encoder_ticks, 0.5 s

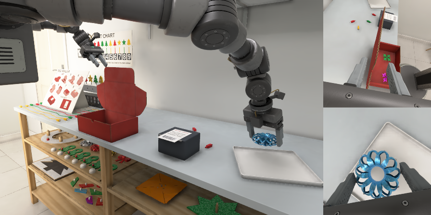R joints 84 52 -116 49 -42 7 -63, 634 -647 878, 37 -14 -92, -36 -93 0, 88. L joints 99 32 -100 70 -52 49 -130, 631 143 1118, -9 -76 -64, -99 11 1, 40. Torso joints 787. Base. Camera -158 -708 1149, 83 51 -22, 52 -85 1
3000,2645,728,2607,1574,2123,1334,88,3171,2415,915,2843,1457,2600,566,40,787,0,0,2048

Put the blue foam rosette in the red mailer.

3063,2730,763,2896,1500,1964,1423,83,3171,2414,914,2841,1457,2602,565,40,787,0,0,2048
